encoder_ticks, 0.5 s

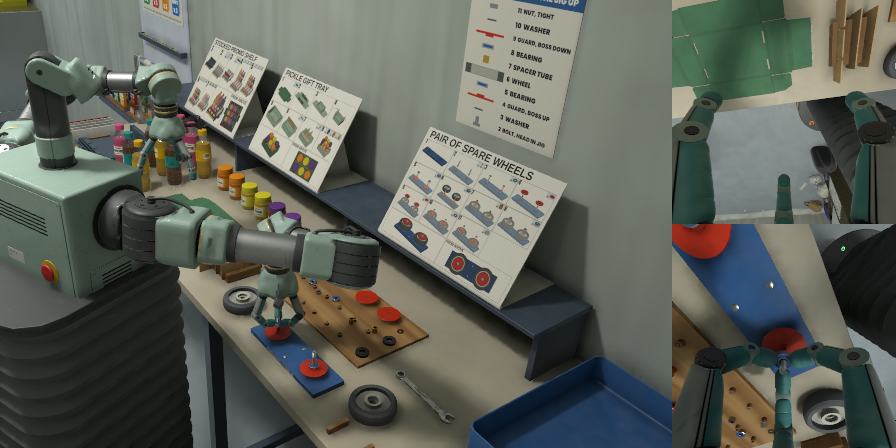R joints 84 67 -106 138 -136 92 127, 317 -295 40, 0 0 -100, -14 99 0, 16, tips 0 -17 132, 14 8 132, -14 7 133. L joints 108 40 -95 104 -113 114 -64, 478 192 250, 0 0 -100, 0 -100 0, 142, tips 0 82 147, 71 -41 147, -71 -41 147. Torso joints 409. Base. Camera -640 -1026 923, 76 46 -46, 54 -84 4
3000,2816,841,3613,503,3096,3493,16,0,-17,132,14,8,132,-14,7,133,3275,2503,971,3231,762,3348,1321,142,0,82,147,71,-41,147,-71,-41,147,409,0,0,2048

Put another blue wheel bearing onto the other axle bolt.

2975,2811,835,3602,484,3077,3501,1,0,-13,129,8,4,128,-10,3,130,3275,2503,971,3231,762,3348,1321,142,0,82,147,71,-41,147,-71,-41,147,409,0,0,2048
